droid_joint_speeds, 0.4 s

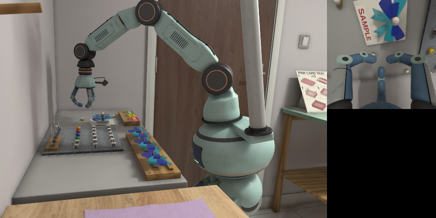R joints 24 33 81 6 56 -85, 507 -231 73, 0 0 -100, 52 85 0, 26, tips 0 -21 133, 18 10 133, -18 10 133. Torso joints 177. Base. Camera 333 1022 314, -15 -97 -19, -99 14 4

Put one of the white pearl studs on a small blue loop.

[0.05, 0.28, -0.29, 0.00, 0.02, -0.24, 0.82, 0.000, 0.000, 0.000, 0.000, 0.000, 0.000, 0.000, 0.000, 0.000, 0.000, 0.000, 0.000, 0.000]
